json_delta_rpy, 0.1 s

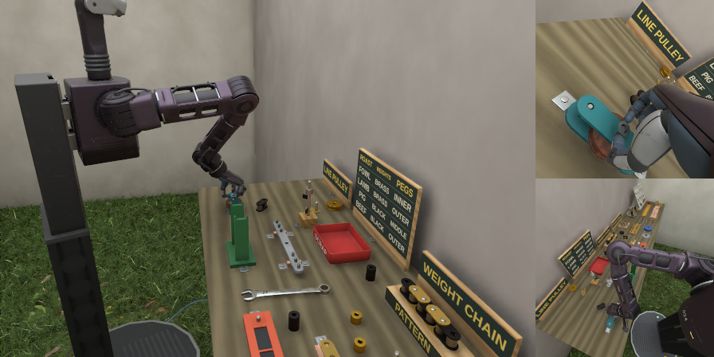R 414 -81 39, 0 0 -100, 96 -27 0, 12, tips 15 21 91, 15 55 91, 6 37 53, -9 36 47, -18 35 43. Base. Camera -120 -1154 593, 49 79 -37, 85 -53 0

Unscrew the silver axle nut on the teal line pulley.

{"arm": {"grip": 0.19, "index": {"index_x": 0.8, "index_y": -1.2, "index_z": 0.5}, "ring": {"ring_x": 0.0, "ring_y": 2.0, "ring_z": 2.1}, "little": {"little_x": -1.0, "little_y": 1.0, "little_z": 0.1}}}
